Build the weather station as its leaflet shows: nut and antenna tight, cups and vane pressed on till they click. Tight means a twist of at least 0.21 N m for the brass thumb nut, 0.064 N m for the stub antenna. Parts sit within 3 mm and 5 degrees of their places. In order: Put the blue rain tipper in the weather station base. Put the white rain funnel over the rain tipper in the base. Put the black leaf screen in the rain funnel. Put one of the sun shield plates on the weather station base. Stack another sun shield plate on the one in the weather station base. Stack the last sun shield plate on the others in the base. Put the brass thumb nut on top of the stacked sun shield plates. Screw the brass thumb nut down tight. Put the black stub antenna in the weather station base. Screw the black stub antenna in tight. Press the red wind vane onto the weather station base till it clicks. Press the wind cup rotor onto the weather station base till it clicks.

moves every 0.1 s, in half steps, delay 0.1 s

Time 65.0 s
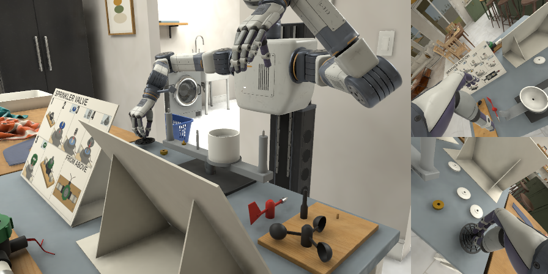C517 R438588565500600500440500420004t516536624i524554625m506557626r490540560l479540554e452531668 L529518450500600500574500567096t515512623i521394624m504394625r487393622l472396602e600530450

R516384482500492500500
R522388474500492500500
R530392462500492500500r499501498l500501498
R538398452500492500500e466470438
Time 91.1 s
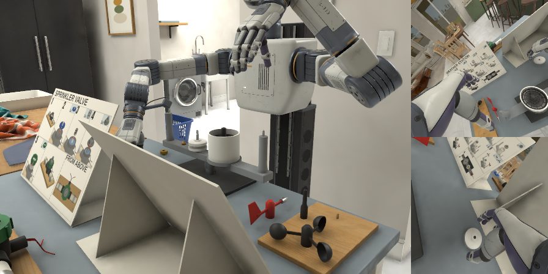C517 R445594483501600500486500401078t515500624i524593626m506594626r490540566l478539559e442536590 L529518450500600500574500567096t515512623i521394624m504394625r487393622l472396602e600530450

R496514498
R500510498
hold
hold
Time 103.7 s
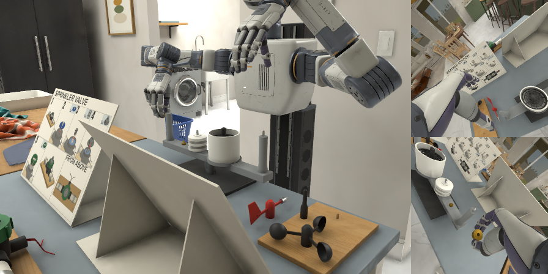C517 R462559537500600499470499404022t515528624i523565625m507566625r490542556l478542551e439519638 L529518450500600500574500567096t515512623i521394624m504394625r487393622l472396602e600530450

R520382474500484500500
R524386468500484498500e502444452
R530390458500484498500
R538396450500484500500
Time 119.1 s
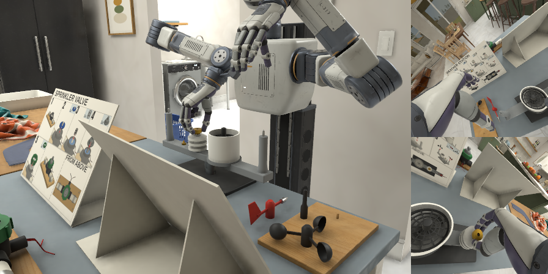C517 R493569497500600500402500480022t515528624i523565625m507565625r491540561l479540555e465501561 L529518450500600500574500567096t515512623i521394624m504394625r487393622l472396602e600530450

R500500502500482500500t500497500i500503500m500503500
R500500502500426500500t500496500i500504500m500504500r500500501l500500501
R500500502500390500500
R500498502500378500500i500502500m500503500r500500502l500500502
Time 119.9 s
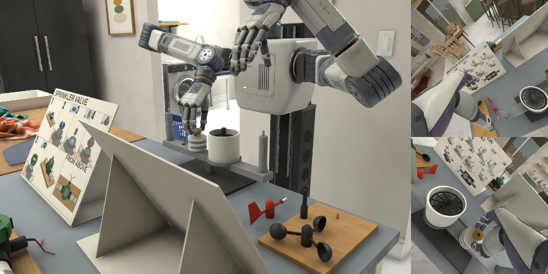C517 R493569497500600501463501407035t514522625i524572626m507572625r491539564l479540558e448504584 L529518450500600500574500567096t515512623i521394624m504394625r487393622l472396602e600530450

R498498500498412498500t501506500i500494500m500495500r500501501l500499501
R498498498498436498500i500495500
R500500498498466498500t500506500i500495500m500495500
R500500500500496500500t500501500i500499500m500499500
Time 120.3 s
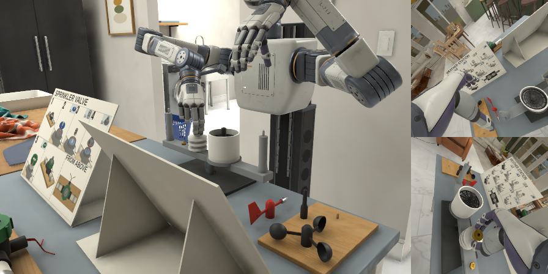C517 R493569497500600500514500401026t515526625i524567625m507567625r490540566l478539559e445507590 L529518450500600500574500567096t515512623i521394624m504394625r487393622l472396602e600530450

R500500500500524500500t500506498i500498499m500498499r500500499
R500500500500558500500t501510497i499496499m500496498r500500497l501501498e514486478
R500500498500586500500t501512497i499495499m499495498
R500500498500604500500r500500497l501501497
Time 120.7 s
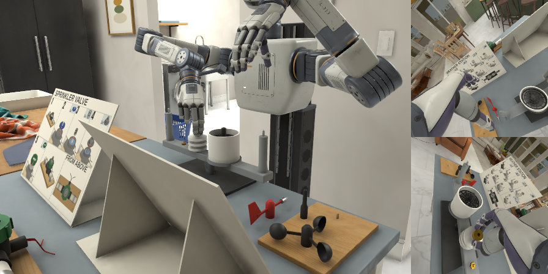C517 R493569497500600500492500400023t515528624i524566625m507567625r490540564l479539558e447504586 L529518451500600500574500567096t515512623i521394624m504394625r487393622l472396602e600530450

R500500498500614500500i499494498m499494498r500500497
R500500498500618502500t501511497m500494498l500500498
R500500500500620502500t501509498i500495499r500500497l500500498
R500500500500618502500t501511497l500500498
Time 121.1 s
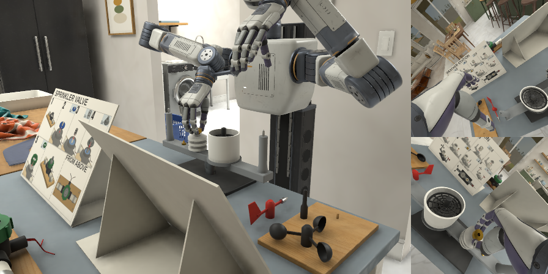C517 R493569497500600500427500432022t515528624i523565625m506566625r491540561l479540555e457500571 L529518450500600500574500567096t515512623i521394624m504394625r487393622l472396602e600530450

R500500502500614500500t501509498i499496499m500495499e568496424
R500500502502582500500t500503499i499498499m500498499r500500501l500500501
Rt500499500i499501500m500501500
R500500502502474500500t500497500i500502500m500503500
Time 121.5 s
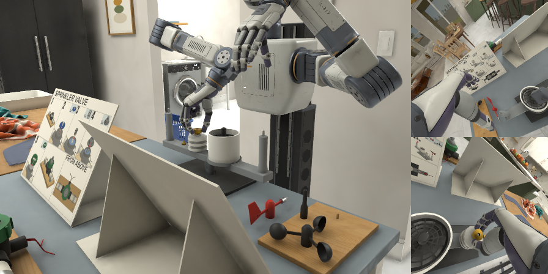C517 R493569497500600500401500490023t515528624i524566625m506567625r491540560l479540554e467500560 L529518450500600500574500567096t515512623i521394624m504394625r487393622l472396602e600530450

R500500502500420500500t500495500i500504500m500504500
R498500502500386500500
R498498502498378500500t500497500r500500501l500500501
R500498500498378500500t500498500i500501500r500500502l500499502
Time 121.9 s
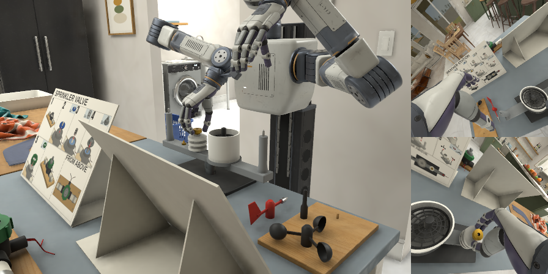C517 R493569497500600501418500443032t515523624i524570625m506571625r491540560l479540555e457499572 L529518451500600500574500567096t515512623i521394624m504394625r487393622l472396602e600530450

R502500500498378498500i500501500l501499503
R500500500500384498500i500501500r500500502e450522580
R498500500498396498500i500501500r499500502l500500502
R498496498496414500500r499500502e476514544
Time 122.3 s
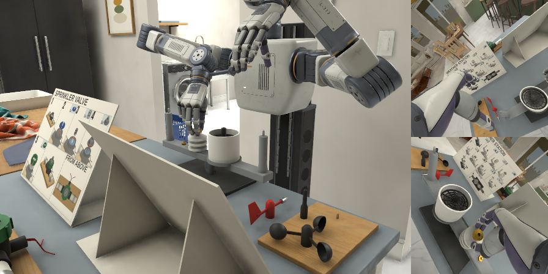C517 R493569497500600501481501402034t515522624i524571625m506571625r491540563l479539558e447503587 L529518451500600500574500567096t515512623i521394624m504394625r487393622l472396602e600530450

R500498498496450498500r500500502l500500501
Rr500500502
hold
R500500500500500500500
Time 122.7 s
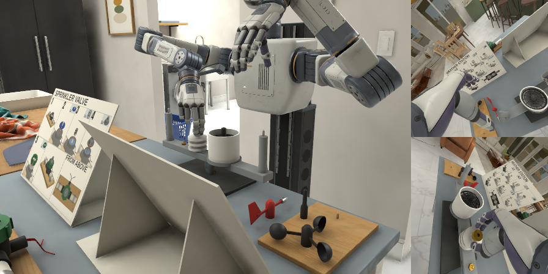C517 R493569497500600499511499401034t515522624i524571625m506571625r490540566l479539559e445505590 L529518450500600500574500567096t515512623i521394624m504394625r487393622l472396602e600530450

hold
Rt500503500i500497500m500497500
R500500500500494500500t500504500i500496500m500495500
R500500500500488500500t500504500i500496500m500495500
R500500500500494500500t500504500i500496500m500495500
R500500500500512500500t500499500i500496500
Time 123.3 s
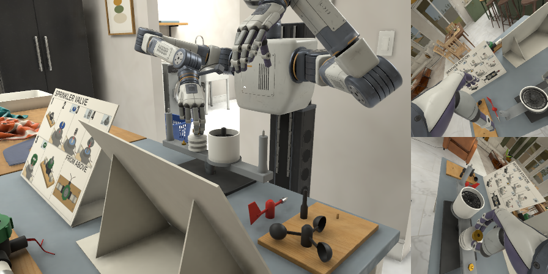C517 R493569497500600500516500401026t515525624i524567625m506567625r490540566l479539559e445506590 L529518450500600500574500567096t515512623i521394624m504394625r487393622l472396602e600530450

R500500500502544500500t500503499i499500500m500499499e508492486
R500500500502574500500t500508498i499499499m500497498r500501498l500500498
R500500500500594500500t501512498i499497499m500495498r500500497l501500497
R500500500500608502500t501510498r500500497
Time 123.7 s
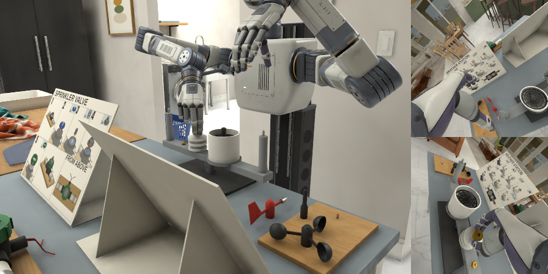C517 R493569497501600500484501401023t515528624i523565625m507566625r490541565l479539558e448503585 L529518450500600500574500567096t515512623i521394624m504394625r487393622l472396602e600530450

R500500500500616502500i500495499m499493498r500500497l501501497
R500500498500620502500t502509498i500494499m499492498r500500497
R500500498500618502500r500500497l500500498
R500500500502618502500t502510498r500500497l500500498
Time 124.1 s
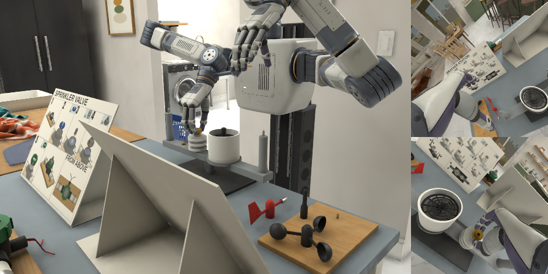C517 R493569497501600499420500439021t515528624i524564625m506565625r490540561l479540555e459499569 L529518450500600500574500567096t515512623i521394624m504394625r487393622l472396602e600530450

R502500500502600500500t501506499i499498500m500497499r500500499l500500499
R502500500502564500500t500501500i499500500m500500499r500500501l500500501
R502500500500508500500t500498500i500502500m500502500
R500500502500446500500t500496500i500504500m500504500
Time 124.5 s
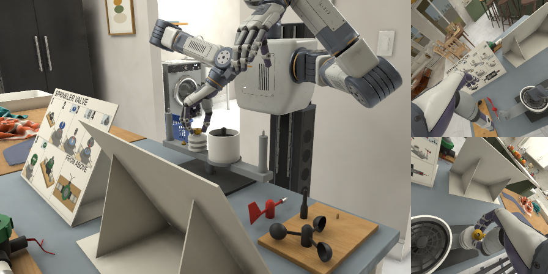C517 R493569497500600500400500491023t514528624i523565625m506567625r490540560l479540554e466501561 L529518450500600500574500567096t515512623i521394624m504394625r487393622l472396602e600530450

R500500502500402500500t500495500i500504500m500504500r500500501e448486564
R500500502500382500500t500497500
R500500502500378500500t500498500i500502500m500502500r500500502l501500502
R500500500500376500500i500502500r500500503l500500502
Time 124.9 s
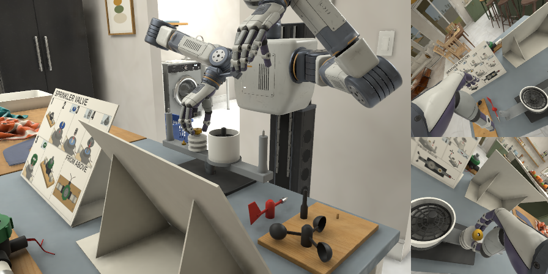C517 R493569497500600500424500435032t514523624i524570625m506571625r490540561l479540555e455500574 L529518451500600500574500567096t515512623i521394624m504394625r487393622l472396602e600530450

R500500500500382500500r500501503
R498500500498392500500r500500502l500500502e458516572
R498498500498402498500t501504500i500496500m500496500r500500502l501499503
R498496498498426498500t501505500i500495500m500495500
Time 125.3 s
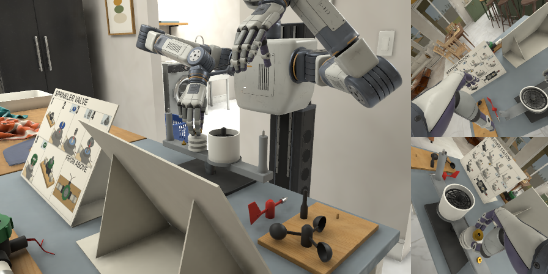C517 R493570497499600501489501401034t514523624i524571625m506571626r490540565l479539558e446503588 L528518451500600500574500567096t515512623i521394624m504394625r487393622l472396602e600530450

R500498498498454498500i500495500m500495500
R500500498498486498500t500504500i500495500m500495500
R500500500500512498500t500502500i500499500m500499500
R500500500500544500500t500506498i500498499m500498498r500500499l500501499
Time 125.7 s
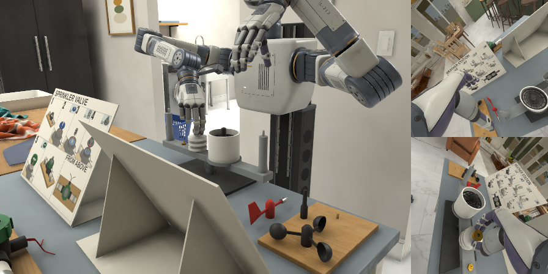C517 R493569497500600500515500401024t515526625i524565626m506566626r490540566l479539559e445505590 L529518450500600500574500567096t515512623i521394624m504394625r487393622l472396602e600530450

R500502500500574500500t501511497i499496498m500496497r500500497l500500497e520480470
R502502500500596500500t501511497m500495498
R500500498500608500500i499495499m500494499r500500497l501500497
R500500498500614502500r500500497
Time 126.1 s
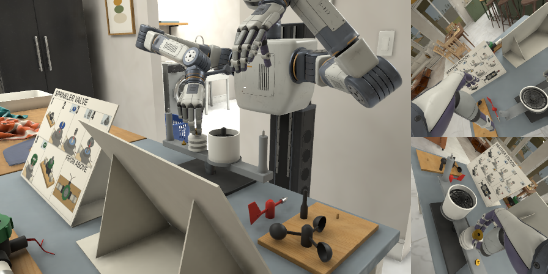C517 R493569497501600500467500406022t515529624i523565625m506566625r491540563l479539557e450501582 L529518451500600500574500567096t515512623i521394624m504394625r487393622l472396602e600530450

R500500500500618502500m500494498l501501498
R500500500502620502500t502510498r500500497l500500498
R500500500502620500500
R500500500502600500500t501506499i500497499m500497499r500500499l500500499
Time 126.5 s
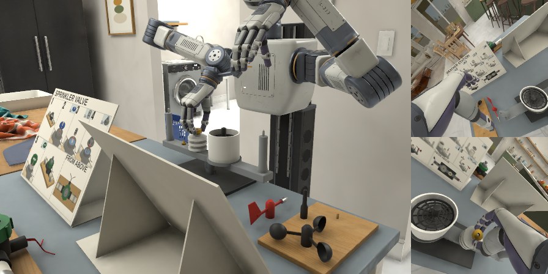C517 R493569497500600499410500456022t515528624i524564625m506565625r491540560l479539554e462499565 L529518450500600500574500567096t515512623i521394624m504394625r487393622l472396602e600530450

R502500502502562502500t500501500i500499500m500500501r500500501l500500501
R502500502502508502500t500498500i500502500m500502500
R500500502502446500500t500496500i500504500m500504500
R500500502500402498500t500495500i500504500m500504500r500500501
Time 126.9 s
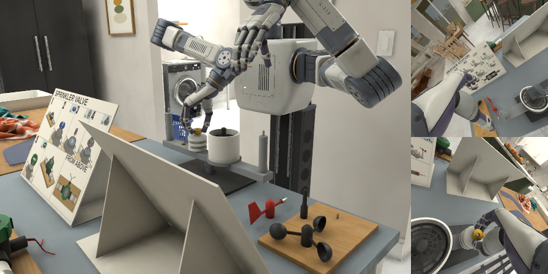C517 R493569497499600500401499485025t515527624i524566625m506567626r491540560l479539554e465499563 L529518450500600500574500567096t515512623i521394624m504394625r487393622l472396602e600530450

R500500502500380500500t500497500m500503500e432494584
R500500502500378500500i500503500m500502500r500500502l500500502
R500500500500376500500t500499500r499500503
R500500500500384498500r499501503
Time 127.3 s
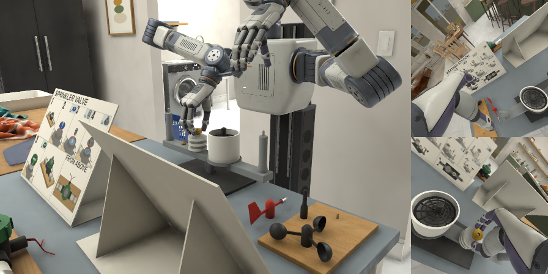C517 R493569497500600501439500421033t515523624i524571625m506571626r491540562l479539556e452500578 L529518451500600500574500567096t515512623i521394624m504394625r487393622l472396602e600530450

R498500500498392498500r500500502l500500502e458518572
R498500500498402498500t500503500i500497500m500496500r500500503l500500503
R498498498496426498500t500505500i500495500m500494500r500500502
R500498498498454498500m500494500
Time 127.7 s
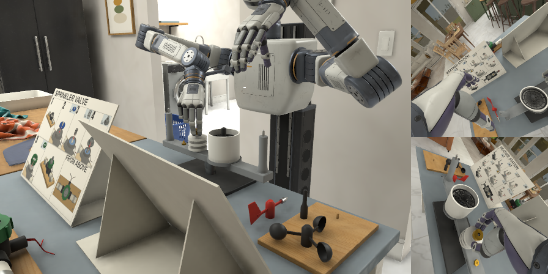C517 R493569497500600501504501400030t515524624i524570625m506569626r490540566l478539559e446504589 L529518451500600500574500567096t515512623i521394624m504394625r487393622l472396602e600530450

R498498498498486500500t500504500i500495500m500495500
R500500500500510500500t500501500i500499500m500499499
R500502500500544500500t501505498i499499499m500497498r500500499l501500499
R502502500502574500500t501510498i499497499m500495498r500500497l501500497e518482468
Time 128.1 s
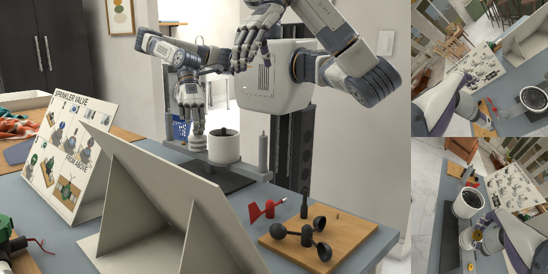C517 R493569497500600500511500401024t515526624i524565625m506566626r490540566l478539559e446504589 L529518450500600500574500567096t515512623i521394624m504394625r487393622l472396602e600530450

R502500500500596500500t501510498
R502500498500608500500i499496499m500494498r500500497l501500497
R500500498500616500500r500500497e558470418
R500500498500618502500t502510498i499494499m500492498r500500497l500500498
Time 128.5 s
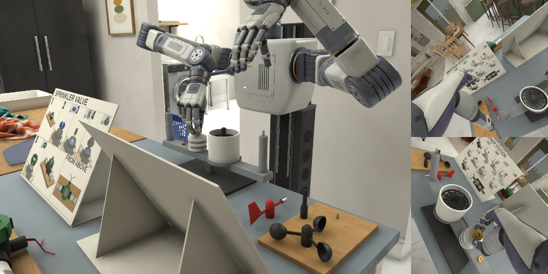C517 R493569497501600500450500414022t514528624i523565625m506566625r490540562l479539556e453500578 L529518451500600500574500567096t515512623i521394624m504394625r487393622l472396602e600530450

R500500500500618502500t502511497r500500497l500500498
R500500500502620502500
R502500500502600500500t501506498i500497499m500496498
R502500500502564500500t500501500i500500499m500500499r500500501l500500501
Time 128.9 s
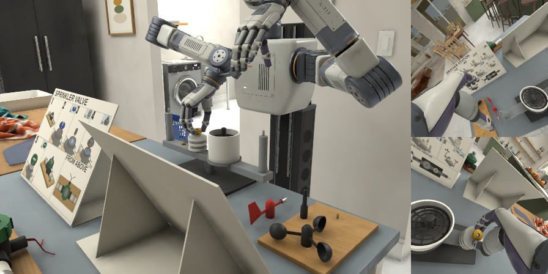C517 R493569497500600499403500474022t515528624i523564625m507565626r490540559l479539554e465499562 L529518450500600500574500567096t515512623i521394624m504394625r487393622l472396602e600530450

R502500502502506500500t500498500i500502500m500502500
R502500502502446500500t500496500i499504500m500504500
R500500502500402500500t501494500i500506500m500506500r500500502l500500502
R500500502500382500500t501496500i500505500
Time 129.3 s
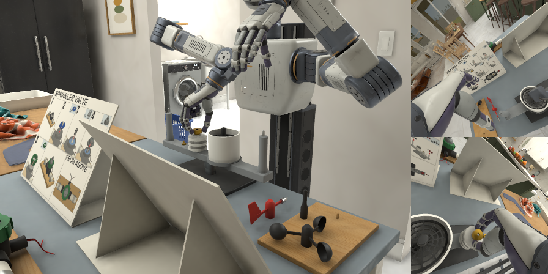C517 R493569497500600500405500469029t514525624i523568625m507569626r490540561l479539555e462498566 L529518450500600500574500567096t515512623i521394624m504394625r487393622l472396602e600530450

R498500502500376500500r500500502e430506592
R500502500500376500500m499500500r500500502l500500502
R500500500500382498500r500500502
R500500500500392498500m500499500r500500502l500500502e456520572
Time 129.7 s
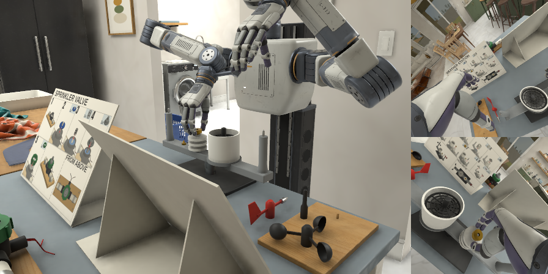C517 R493569497499600501456500410035t515522624i523572625m506572625r491540563l478539557e450501582 L529518450500600500574500567096t515512623i521394624m504394625r487393622l472396602e600530450

R498498500498404498500
R498500498496432498500r500500502l501500502
Re490508516
hold
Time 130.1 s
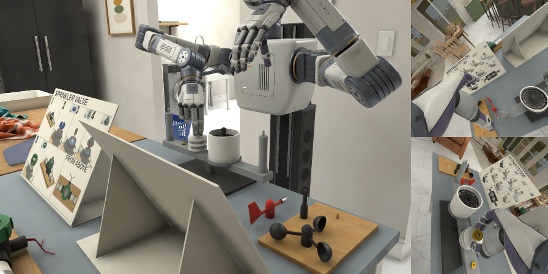C517 R493569497500600500510500401035t515522624i523572625m507572625r491540566l479539559e446504590 L529518450500600500574500567096t515512623i521394624m504394625r487393622l472396602e600530450

R500498500500500500500
hold
hold
R500500500500492500500t500504500i500496500m500495500
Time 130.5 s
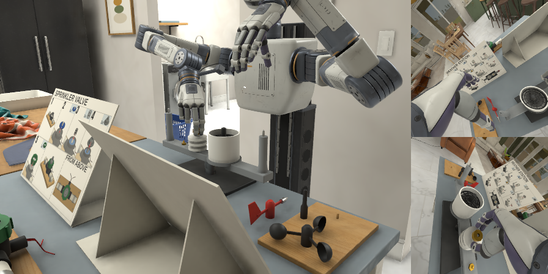C517 R493569497500600499511499401035t515522624i523572625m507572625r491540566l479539560e446503590 L529518450500600500574500567096t515512623i521394624m504394625r487393622l472396602e600530450

R500500500500488500500
R500500500500496500500t500504500i500496500m500494500
R500500500500518500500t500503500i500496500m500495500
R500502500502550500500t500503500i500496500m500497500e510492482
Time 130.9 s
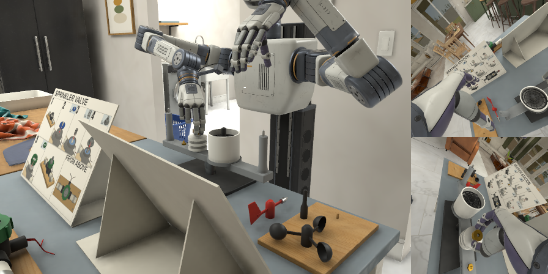C517 R493569497500600499515499401026t515525624i523568625m507566626r491540566l479539560e446503590 L529518450500600500574500567096t515512623i521394624m504394625r487393622l472396602e600530450

R502502500502578500500t500499500i500501500
R502502500500598500500t501504499i500500499m500496498r500501499l500500499
R500500500500608500500t501509498i500497499m499494497r500500497l500500497
R500500500500616500500t501511497i500495499m499492497
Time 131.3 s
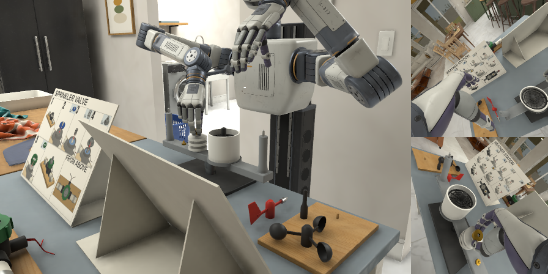C517 R493570497500600500464500407024t515527624i523566625m507566626r491540566l479539559e451500581 L529518450500600500574500567096t515512623i521394624m504394625r487393622l472396602e600530450

R502498500500620502500r500500497l501500497
R502498500502620502500t501510498i499496499r500500497
R500498500502618502500t501509498l500500498
R502500500502594502500t500504499i500498500m500497499r500500499l500500499
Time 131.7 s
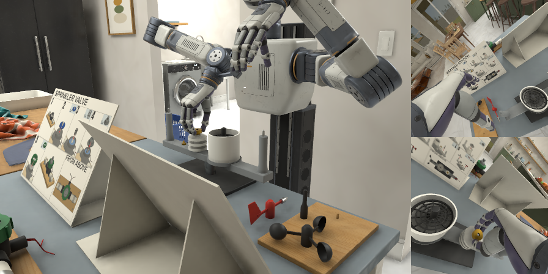C517 R493569497501600499409500460022t515528624i524565625m506565626r491540562l479539556e463498565 L529518450500600500574500567096t515512623i521394624m504394625r487393622l472396602e600530450

R502500500502556502500t500500499i501500500m500501500r500500502l500500501
R502500502502496500500t500498500i500502500m500502500r500500502
R500500502500434500500t501496500i500504500m500503500
R500498502500394500500e442484572
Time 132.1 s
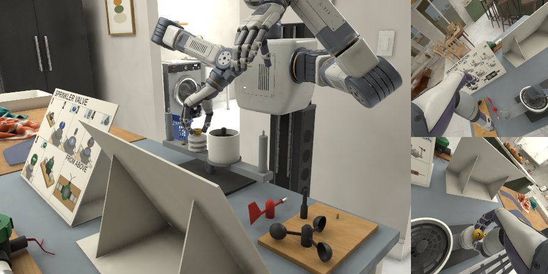C517 R493570497500600500401500483025t515527623i524567625m506568626r491540563l479539556e465498563 L529518450500600500574500567096t515512623i521394624m504394625r487393622l472396602e600530450

R498500502500378500500t500498500
R500500500500378500500t500499500i500502500m500503499r500500501l500500501
R500500500500378498500t500498500r500500502l500500502
R500500500500384498500t500498501
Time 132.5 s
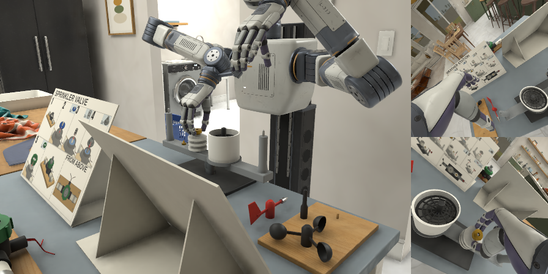C517 R493570497499600500442500419031t515524623i524570625m506571625r491540564l479539557e452499579 L529518451500600500574500567096t515512623i521394624m504394625r487393622l472396602e600530450

R498500500498394498500i500501500r499500502l500500502e460516568
R498498500498406498500t500503500i500496500m500496500r499501501
R498496498498432498500t500505500
R500498498498458498500t500505500i500496500m500496500
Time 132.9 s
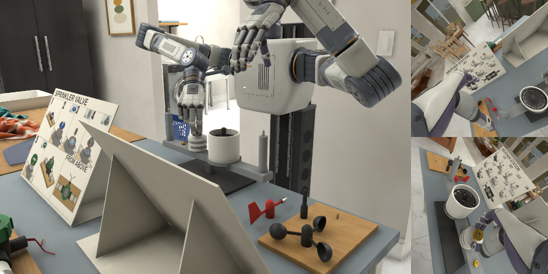C517 R493569497500600500506501400030t515524624i524569625m506570625r490540566l479539559e446503589 L529518451500600500574500567096t515512623i521394624m504394625r487393622l472396602e600530450

R500500498498490500500t500504500i500496500m500496500
R500502500500514500500t500499500m500496500
R500502500500548500500t500503499i499500500m501500500e510490484
R500502500500576500500t501507498i499499499m500499499r500500498l500500498
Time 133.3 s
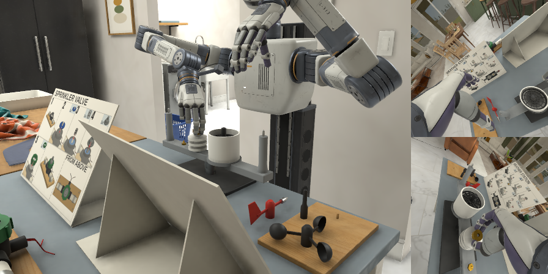C517 R493569497500600500510500400024t515526624i524565625m506566625r490540566l479539559e446503589 L529518451500600500574500567096t515512623i521394624m504394625r487393622l472396602e600530450

R500500500500598500500t501512497i499496499m500496498r500500497
R500500500500608500500t501510498r500500497l501500497
R500498498500616500500i499495499m500494498r500500497
R500498498500620502500t501508498r500500497l501501498e570476410
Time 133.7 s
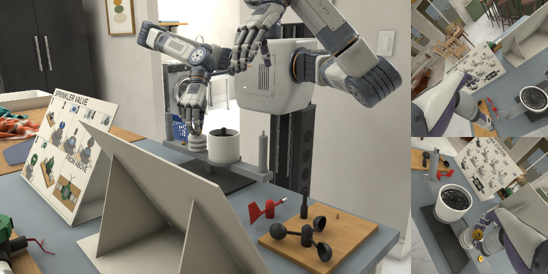C517 R493570497501600500448500414022t515529624i524565625m507567625r490540563l479539557e454499577 L529518450500600500574500567096t515512623i521394624m504394625r487393622l472396602e600530450

R500500498500618502500r500500497l500500498
R500500500500618502500t501510498r500500497l500500498
R500500502500596500500t501505499i500498499m500497499r500500499l500500499
R500500502502560500500t500501500i500501500m500501500r500500502l500500501
